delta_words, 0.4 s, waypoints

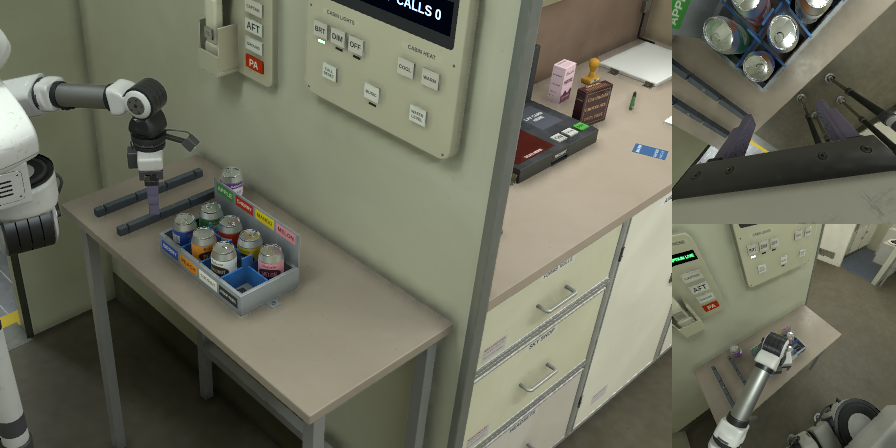R -335 973 1518, 0 100 1, 17 1 -98, 85. Base. Camera 1152, 2 56 83, 100 -4 0

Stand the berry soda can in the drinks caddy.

done
